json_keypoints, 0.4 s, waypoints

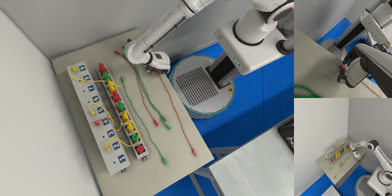R 532 -85 8, -1 10 -99, -100 5 1, 8, tips 24 46 155, 25 88 157, 9 62 105, -14 57 94, -31 56 85. Base. Camera 849 273 891, -20 -25 -95, -89 45 7
{"arm": {"points": [533.4, -97.2, 127.3, 546.4, -85.3, 7.7, 518.2, -84.0, 8.1], "thumb": [24.3, 45.6, 154.9], "index": [24.8, 88.3, 156.9], "middle": [8.9, 61.9, 105.4], "ring": [-14.2, 56.8, 93.7], "little": [-30.5, 55.5, 84.7]}, "base": [0.0, 0.0, 0.000]}

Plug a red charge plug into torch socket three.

{"arm": {"points": [532.3, -96.8, 116.7, 546.0, -85.2, -2.8, 517.6, -83.8, -2.6], "index": [24.9, 88.5, 156.4], "middle": [8.7, 62.4, 105.2], "ring": [-14.3, 57.1, 93.5], "little": [-29.7, 55.9, 84.1]}, "base": [0.0, -0.1, 0.000]}
